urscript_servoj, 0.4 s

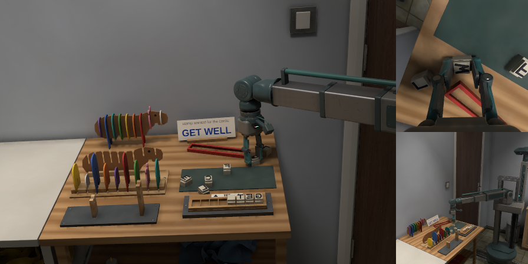R joints 41 86 137 137 4 -91 19, 596 -457 27, -2 11 -99, 87 49 4, 31. Torso joints 615. Camera 765 1056 891, 0 -89 -45, -100 4 -7
servoj([0.7196, 1.4999, 0.137, 0.137, 0.0686, -1.5894, 0.3314])
rq_move(173)
set_torso([0.615])

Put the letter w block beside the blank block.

servoj([0.7185, 1.5425, 0.136, 0.136, 0.0687, -1.6317, 0.3354])
rq_move(255)
